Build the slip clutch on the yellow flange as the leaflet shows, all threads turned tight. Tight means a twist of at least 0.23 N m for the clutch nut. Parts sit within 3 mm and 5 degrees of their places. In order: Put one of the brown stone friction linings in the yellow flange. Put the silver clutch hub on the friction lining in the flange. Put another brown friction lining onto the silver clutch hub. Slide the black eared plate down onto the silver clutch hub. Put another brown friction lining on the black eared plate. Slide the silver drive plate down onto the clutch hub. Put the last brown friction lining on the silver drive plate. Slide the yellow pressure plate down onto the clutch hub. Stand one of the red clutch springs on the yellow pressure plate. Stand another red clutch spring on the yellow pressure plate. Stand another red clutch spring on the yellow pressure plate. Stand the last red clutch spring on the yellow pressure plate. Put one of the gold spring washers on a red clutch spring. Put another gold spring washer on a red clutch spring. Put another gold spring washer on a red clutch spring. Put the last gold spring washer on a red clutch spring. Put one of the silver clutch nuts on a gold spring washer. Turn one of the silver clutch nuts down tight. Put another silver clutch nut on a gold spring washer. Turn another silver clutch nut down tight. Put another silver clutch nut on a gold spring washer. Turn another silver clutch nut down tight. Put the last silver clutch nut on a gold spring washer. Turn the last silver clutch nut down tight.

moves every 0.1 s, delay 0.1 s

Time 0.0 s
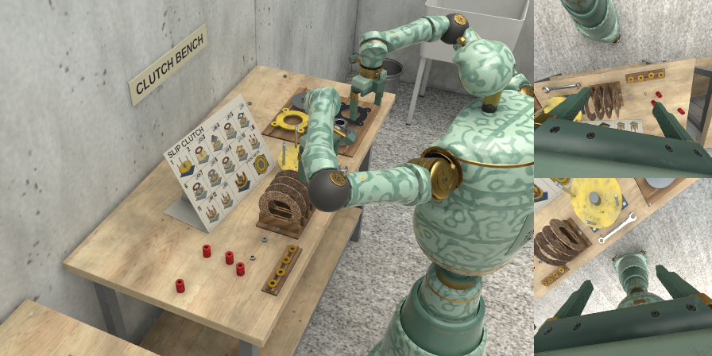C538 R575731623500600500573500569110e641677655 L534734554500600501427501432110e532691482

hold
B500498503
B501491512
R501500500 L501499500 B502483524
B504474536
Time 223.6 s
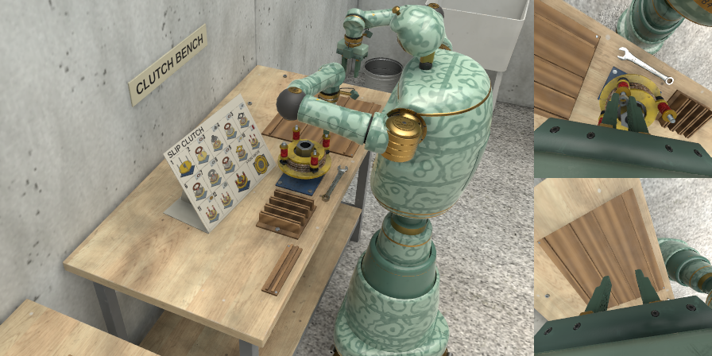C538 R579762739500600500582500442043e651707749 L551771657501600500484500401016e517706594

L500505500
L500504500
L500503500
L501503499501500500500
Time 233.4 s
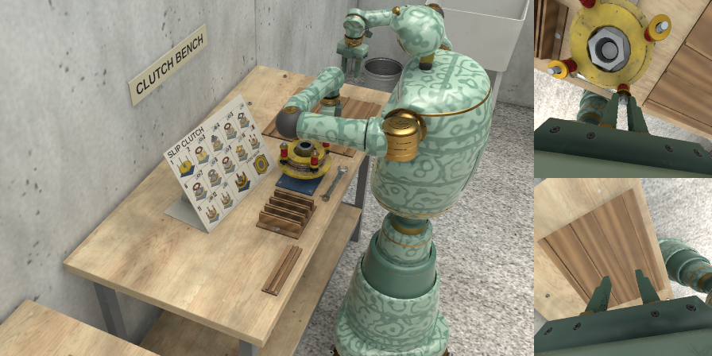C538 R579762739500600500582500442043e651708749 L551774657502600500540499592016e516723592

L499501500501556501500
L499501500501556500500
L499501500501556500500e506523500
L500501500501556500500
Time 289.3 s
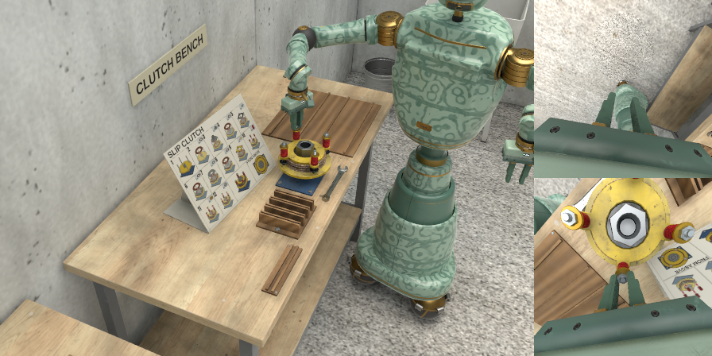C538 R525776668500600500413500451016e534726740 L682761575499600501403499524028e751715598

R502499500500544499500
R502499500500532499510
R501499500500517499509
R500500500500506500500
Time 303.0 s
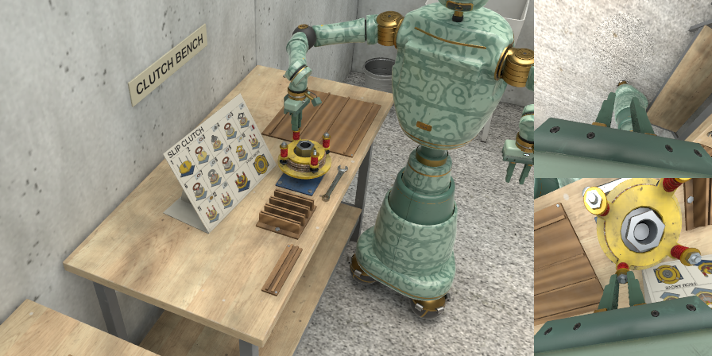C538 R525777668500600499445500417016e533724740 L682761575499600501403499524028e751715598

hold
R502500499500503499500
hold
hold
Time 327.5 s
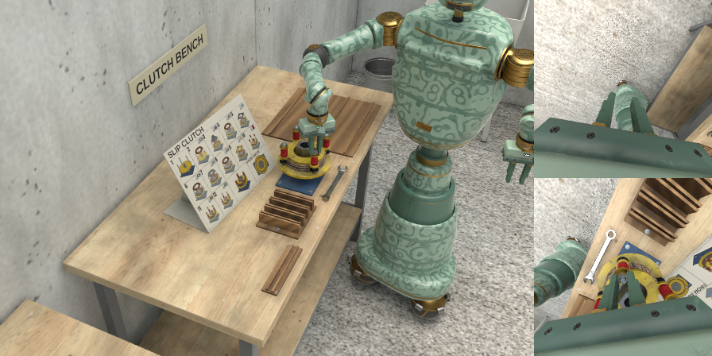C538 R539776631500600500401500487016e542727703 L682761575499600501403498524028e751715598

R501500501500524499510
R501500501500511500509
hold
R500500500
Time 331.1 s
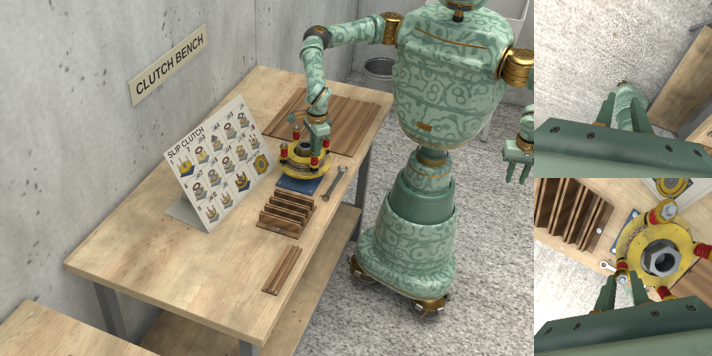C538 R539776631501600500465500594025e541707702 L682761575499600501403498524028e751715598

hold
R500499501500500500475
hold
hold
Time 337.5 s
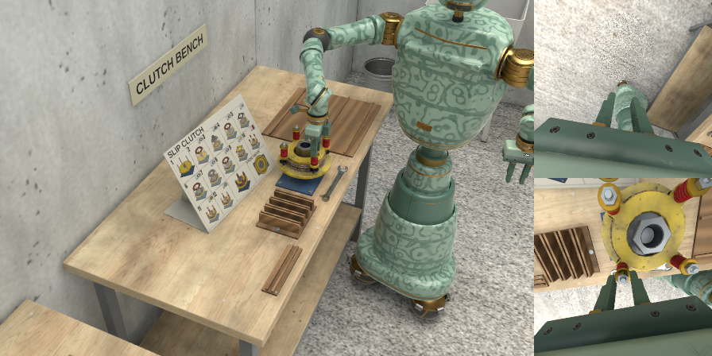C538 R539776630500600500514500599025e541708702 L682761575499600501403498524028e751715598

R500499500500462500500
R500499500500476500500
R501499500500489500500
hold
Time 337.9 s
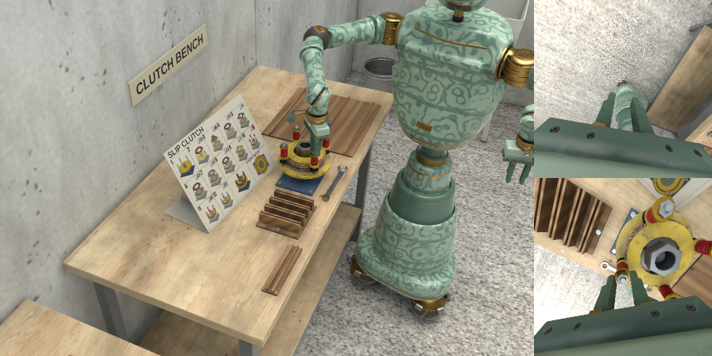C538 R539776630500600500466500594025e541707702 L682761575499600501403498524028e751715598

R500500501
hold
R500500501500501500475
hold
hold
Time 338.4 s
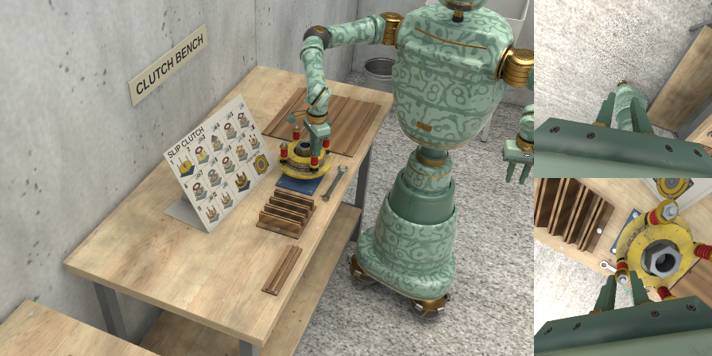C538 R539776631500600500465500594016e541707702 L682761575499600501403499524028e751715598

hold
R500499500500506500500
R501499500500516500500
R501500500500530500500
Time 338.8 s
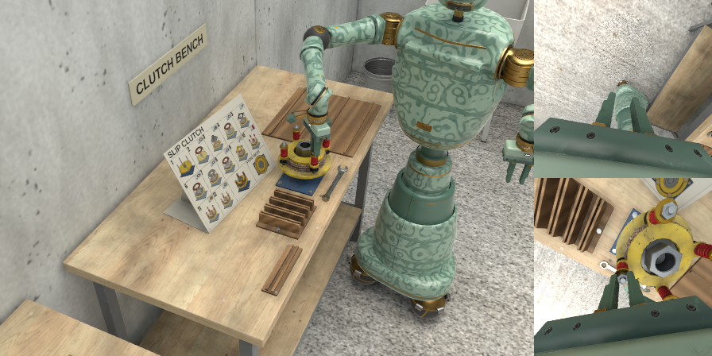C538 R539776631500600500471500596016e541707702 L682761575499600501403498524028e751715598

R501500500500544500500e499507501
R501500500500552500500
R501500501500555500500
R501500501500555500500
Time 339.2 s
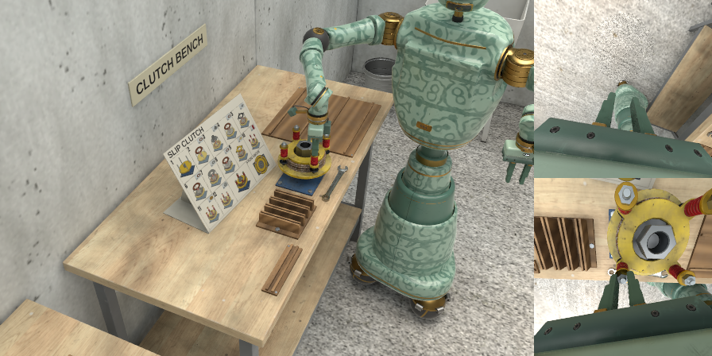C538 R539776630500600500535500593016e541710702 L682761575499600501403499524028e751715598

R501500501500554500500
R501500501500555500500
R501500501500555500500
R501500501501555500500
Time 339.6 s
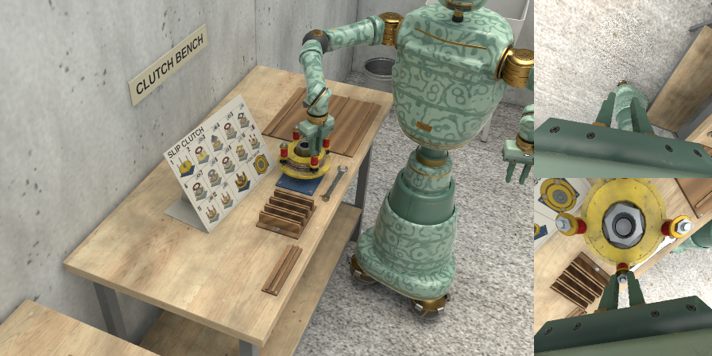C538 R539776630500600500592500540016e541712703 L682761575499600501403499524028e751715598

R501500501501555500500
R501500501500555500500
R501500501500555500500
R501500501500555500500
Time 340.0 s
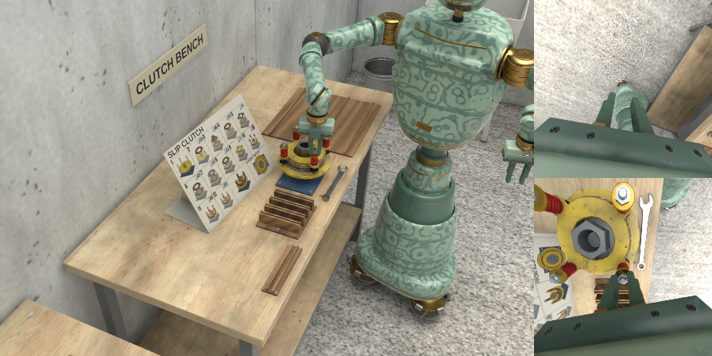C538 R539776630500600500592500461016e540715703 L682761575499600501403499524028e751715598

R501500501500555500500e500511500
R501500501500556500500
R501500501500555500500
R502500501501555500500
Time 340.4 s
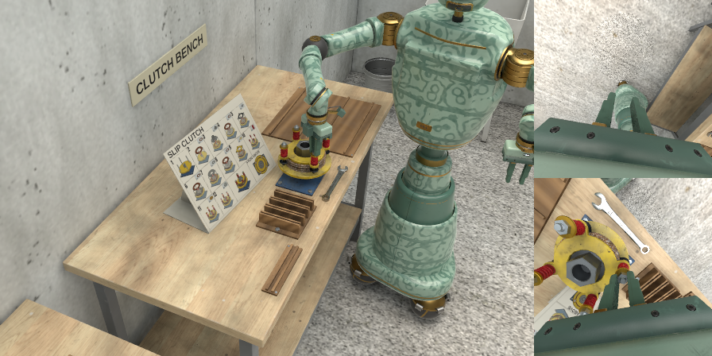C538 R539776630500600500536500407016e540719703 L682761575499600501403499524028e751715598

R502500501501555500500
R502500501501554500500
R502500501500555500500
R502500501500555500500
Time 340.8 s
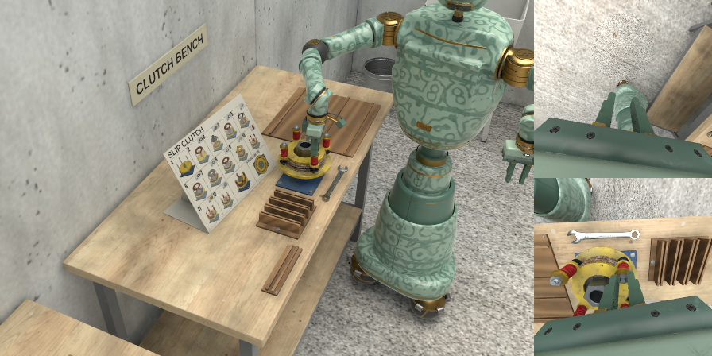C538 R539776630500600500457500409016e541722703 L682761575499600501403499524028e751715598

R501500500500555500500
R501500500501555500500
R501500500501555500500
R501500500500549500500
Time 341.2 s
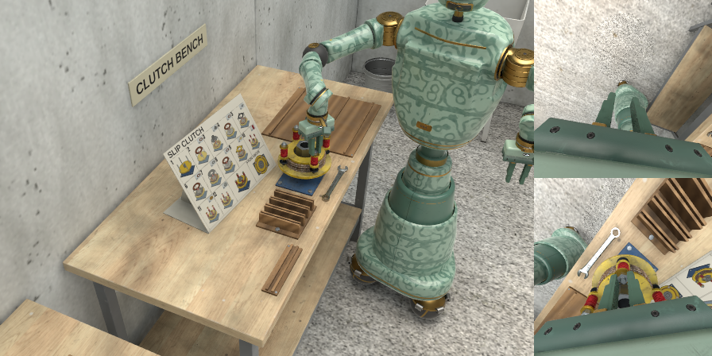C538 R539777631500600500405500468016e542725703 L682761575499600501403499524028e751715598

R501500500500538500500
R501500500500525500510
R501500500500511500509
hold
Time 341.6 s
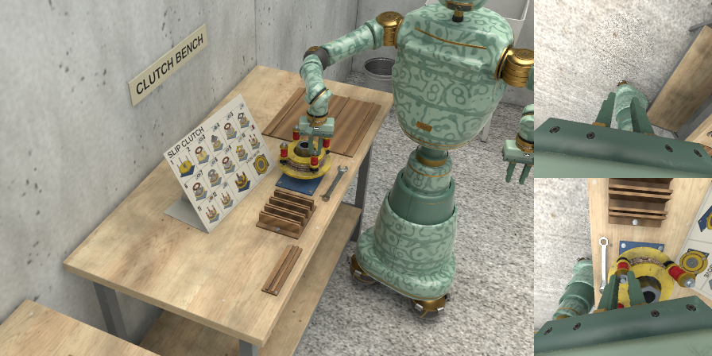C538 R539777630500600500401500517026e542727703 L682761575499600501403499524028e751715598

hold
R500499501500494500500
R500499501500483500500
R500499501500469500500
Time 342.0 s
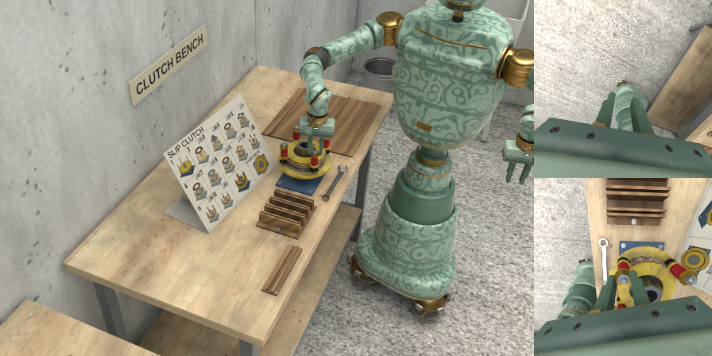C538 R539777630501600500401500511025e542727703 L682761575499600501403499524028e751715598

R500500500499456499500
R500500500499448499500e499495501
R500499501500446500500
R500499501500445500500
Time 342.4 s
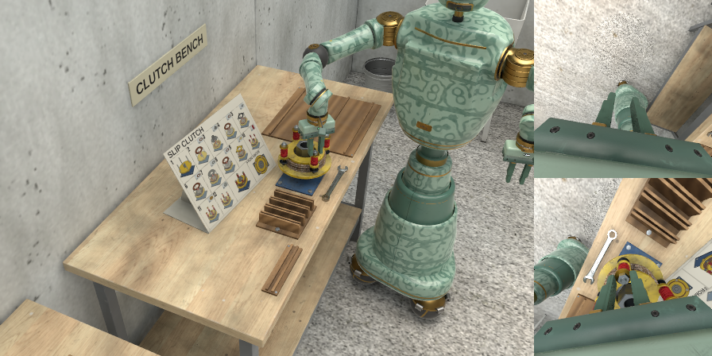C538 R539777630501600500415501448025e541724703 L682761575499600501403498524028e751715598

R500499500499445500500
R500499500499446500500
R500499500500445500500
R500499500500445500500
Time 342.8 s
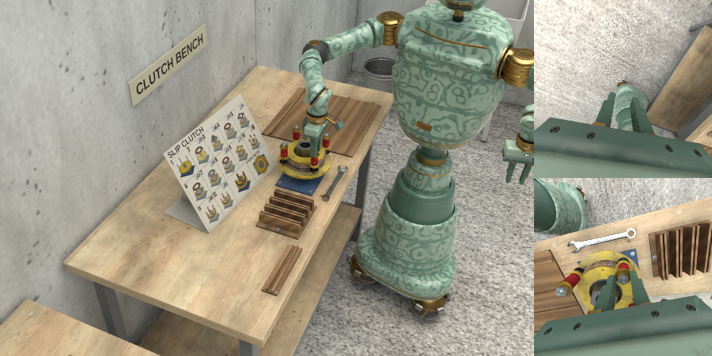C538 R539777630501600500478500402025e541720703 L682761575499600501403499524028e751715598

R501500500500445500500
R501500501499445499500
R500499501499445499500
R499499501500445500500
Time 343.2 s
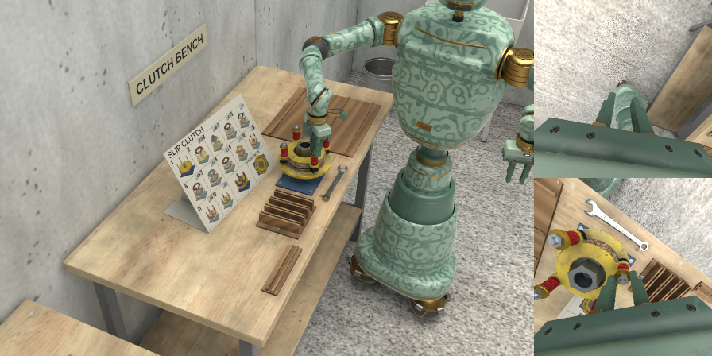C538 R539777631501600500555500417025e540716703 L682761575499600501403498524028e751715598

R500499500500446500500
R501499500499445500500
R501499500499445500500
R500500501500445500500
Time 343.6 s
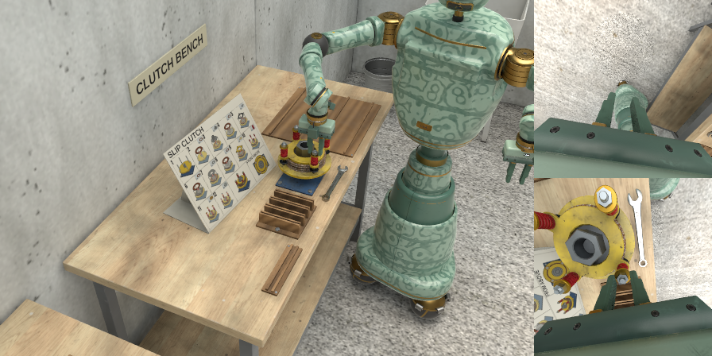C538 R539777631501600500598499482025e541713703 L682761575499600501403498524028e751715598

R500500500500445500500
R500500500500445499500
R500499500500445499500
R500499501499445500500
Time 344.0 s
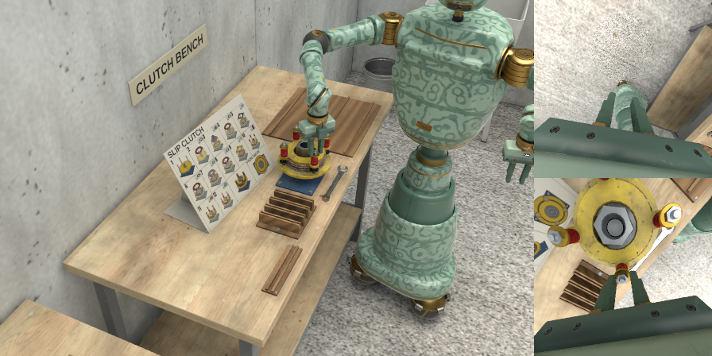C538 R539777630501600501581499559025e541710702 L682761575499600501403498524028e751715598

R500499501499445500500
R500499501500445500500
R500500500500445500500
R500500500500451500500
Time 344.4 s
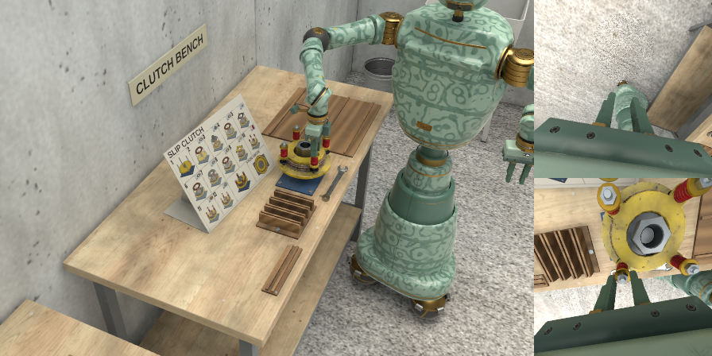C538 R539777631500600500514500599025e541708702 L682761575499600501403499524028e751715598

R500499500500462500500e500501500
R501499500500476500500
R500500501500489500500
hold
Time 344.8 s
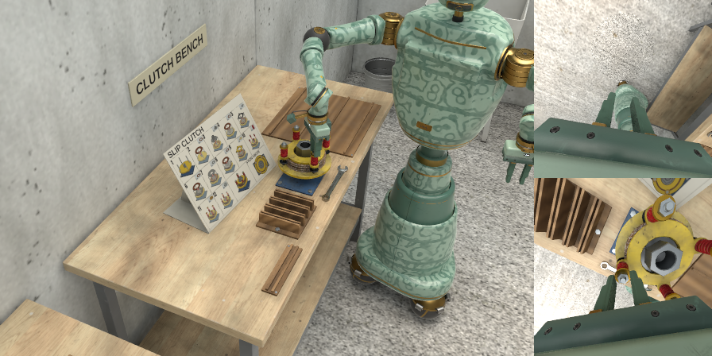C538 R539777630500600500466500594025e541708702 L682761575499600501403499524028e751715598

hold
hold
R500499500500500500475
hold
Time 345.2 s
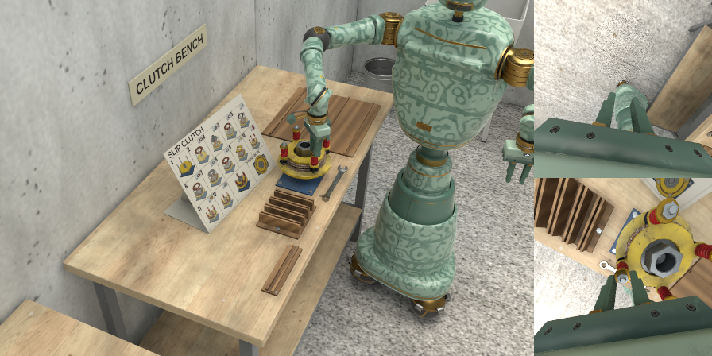C538 R539777631500600500465500594016e541708702 L682761575499600501403498524028e751715598

hold
hold
R501500500500508500500
R501500500500521500500
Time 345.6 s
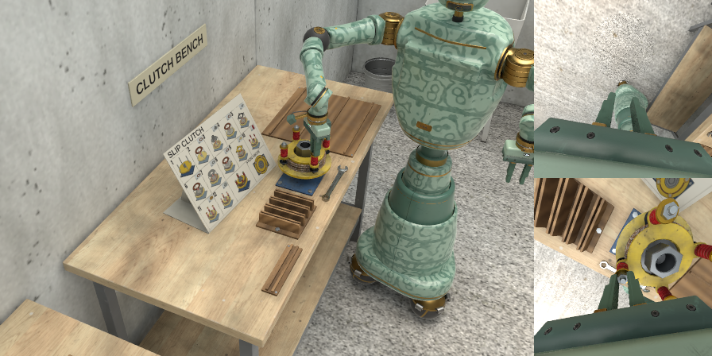C538 R539777631500600500469500595016e541708702 L682761575499600501403499524028e751715598

R501500501500535500500
R501500501500547500500
R501500501500554500500
R501500501500556500500
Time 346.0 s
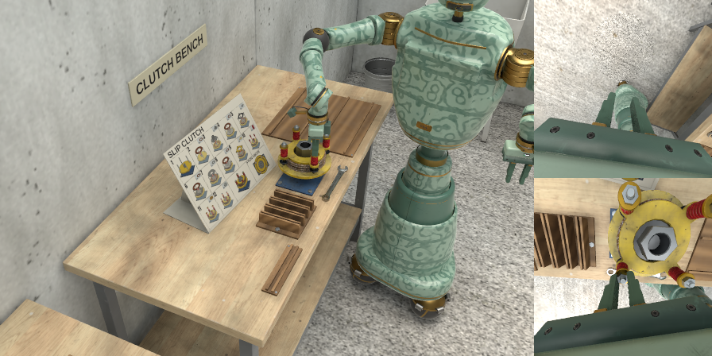C538 R539777630500600500532500595016e541710702 L682761575499600501403499524028e751715598

R501500501500556500500
R501500501500556500500
R501500501500556500500
R501500501500557500500
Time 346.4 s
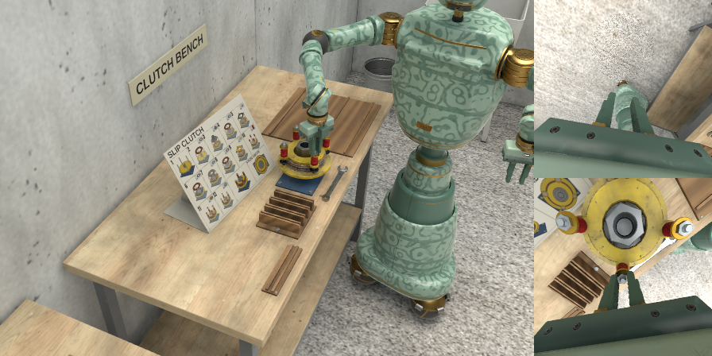C538 R539777630501600500591500541016e541712703 L682761575499600501403499524028e751715598

R501500501501556500500
R501500501501556500500
R501499501500556500500
R501499501500556500500
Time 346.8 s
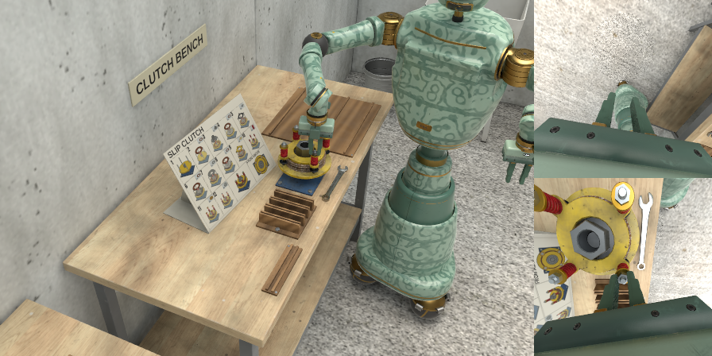C538 R539777630501600500592499461016e540715703 L682761575499600501403499524028e751715598

R501499501500557500500
R502499501500556500500
R502499501501557500500
R502499501501557500500
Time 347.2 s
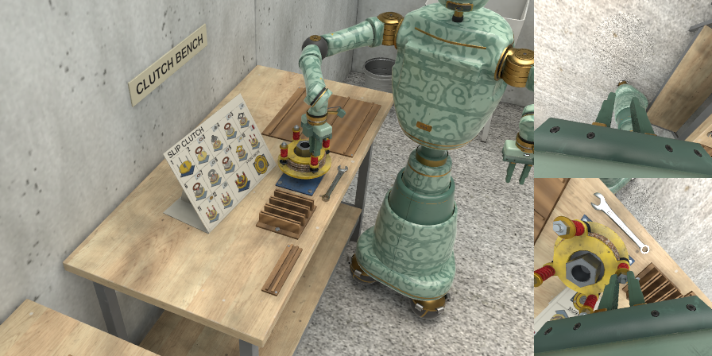C538 R539777630500600500533500406016e540717703 L682761575499600501403499524028e751715598

R502499501500554500500
R502499501500550500500e501511500
R502499501500543500500
R502499501500535499500
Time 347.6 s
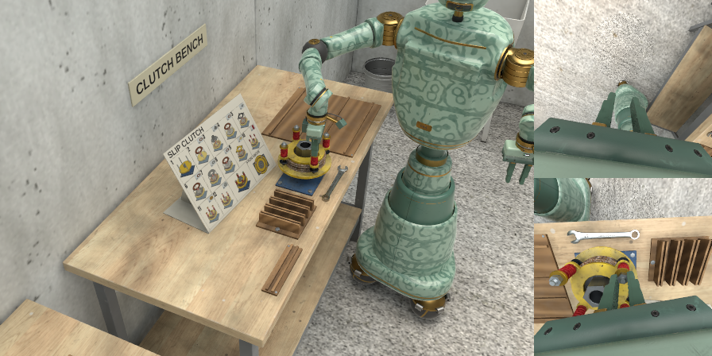C538 R539777630500600500463500407016e541721703 L682761575499600501403499524028e751715598

R502499501500527499500
R502499501500521499500
R502499500501514500500
hold
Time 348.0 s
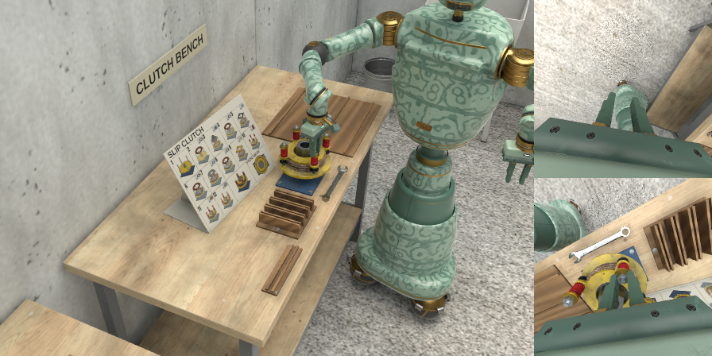C538 R539777630500600500437500422016e541723703 L682761575499600501403499524028e751715598

hold
hold
R501499501500507499500
R501499501500512499500
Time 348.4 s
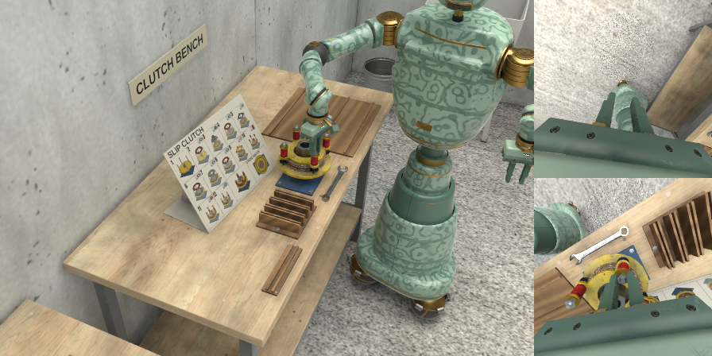C538 R539777630500600500434501425016e541723703 L682761575499600501403499524028e751715598

R501499501500514500500
R502499501500513500500
R502499501500509500500
hold
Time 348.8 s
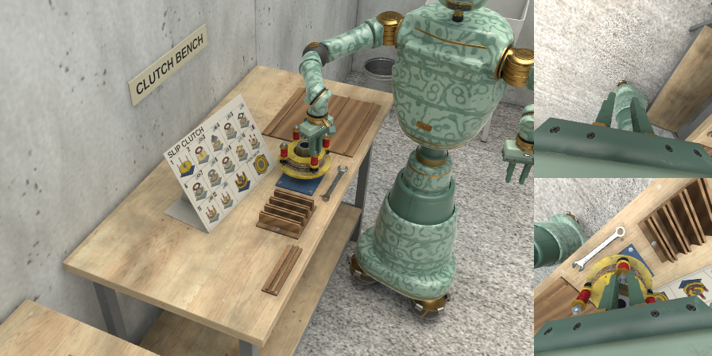C538 R539777630500600500424500435016e541723703 L682761575499600501403499524028e751715598

hold
R501499501500500500500
hold
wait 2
R501499501500500500511
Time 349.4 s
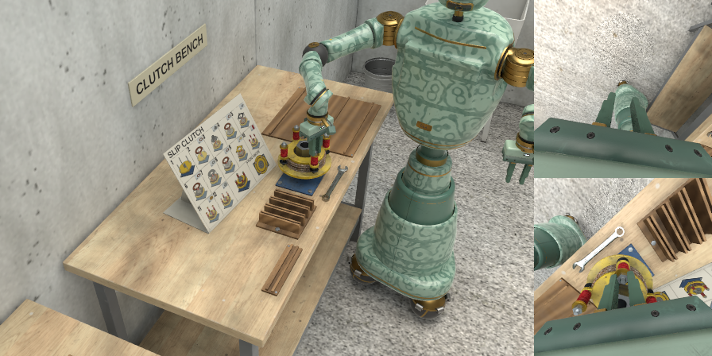C538 R539777630500600500424500435016e541723703 L682761575499600501403499524028e751715598

hold
hold
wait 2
R500495500
R501490500500501499500
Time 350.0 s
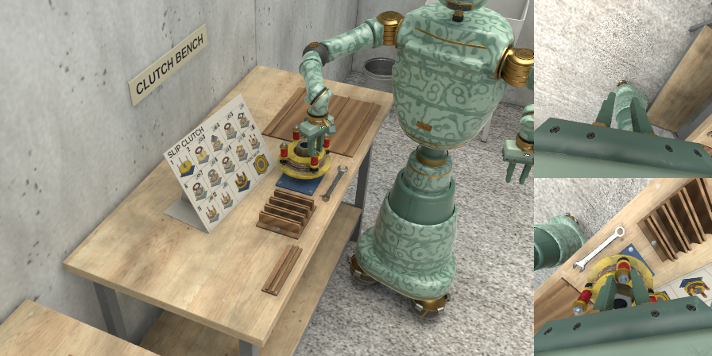C538 R539777631500600500424500435027e541723703 L682761575499600501403499524028e751715598

R501484502500500499500
R500479505500498500500
R498482513500495500500
R497489522500491500500
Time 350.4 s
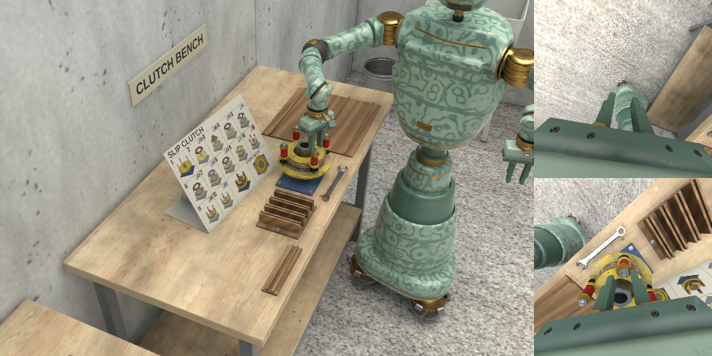C538 R539770632501600500425500434027e539719706 L682761575499600501403498524028e751715598

R496495533500486500500
R495495541500482500500
R495495547500479500500
R495495550501478499500
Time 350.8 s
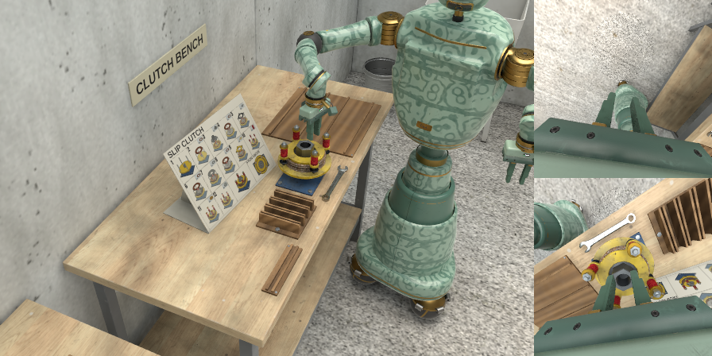C538 R537767646500600500441500419027e534717722 L682761575499600501403498524028e751715598

R495495552501477499500
R495494552500477500500
R494495552500477500500
R494495552501477499500
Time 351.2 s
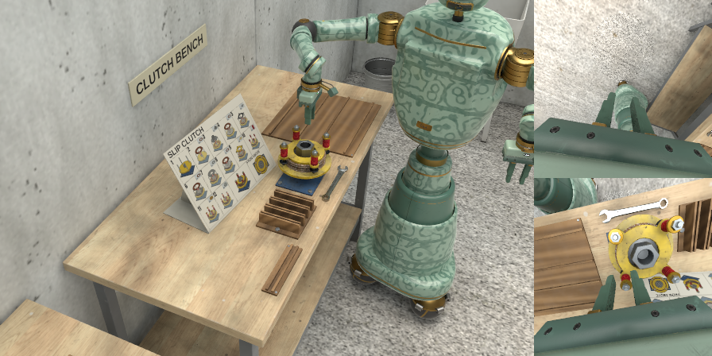C538 R535765668500600499471499404027e533715743 L682761575499600501403498524028e751715598

R495495550501477499500
R495495548500479500500
R495496541500482500500
R496496533501485500500
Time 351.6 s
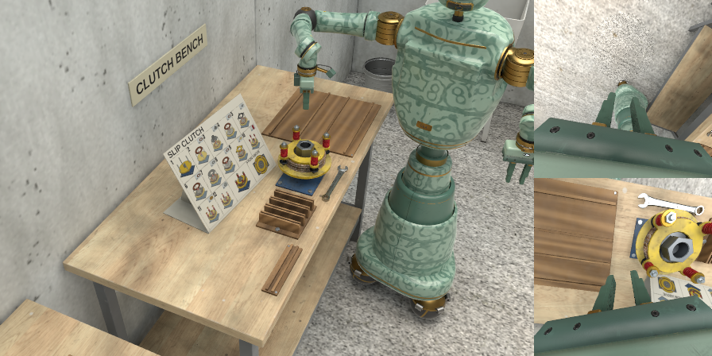C538 R533763688500600499502499400027e537713763 L682761575499600501403498524028e751715598

R498497523501489499500
R499498514500494500500
R499499507500497500500
hold
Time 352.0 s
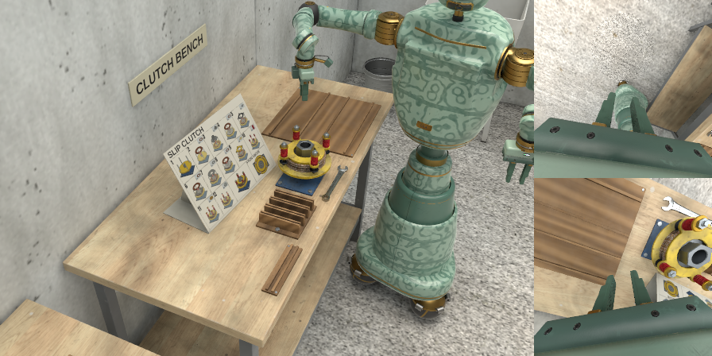C538 R532762697501600500516499401027e539713770 L682761575499600501403498524028e751715598

hold
hold
hold
hold
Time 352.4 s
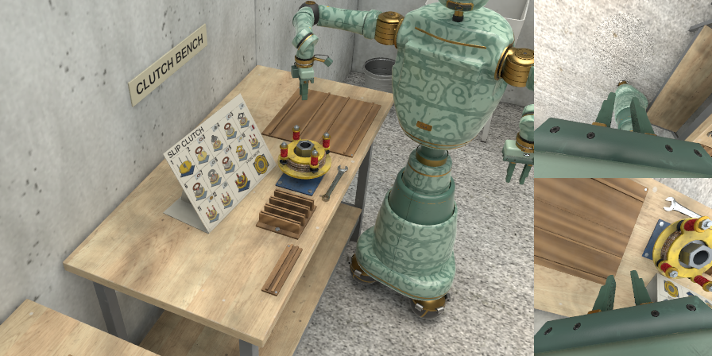C538 R532762697501600500516500401027e539713769 L682761575499600501403499524028e751715598

hold
hold
hold
hold
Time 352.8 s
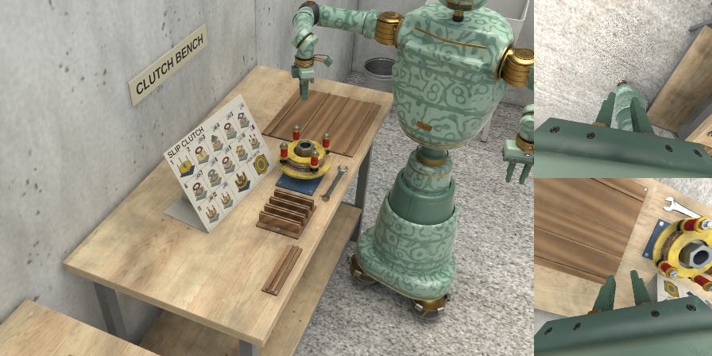C538 R532762697501600500516500401027e539713769 L682761575499600501403498524028e751715598

hold
hold
hold
hold
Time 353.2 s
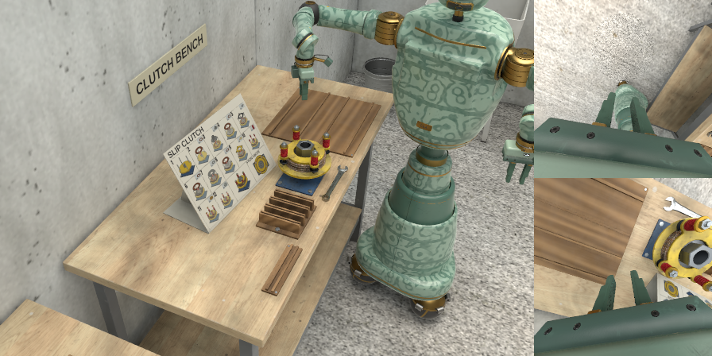C538 R532762697501600500516500401027e539713769 L682761575499600501403498524028e751715598

done
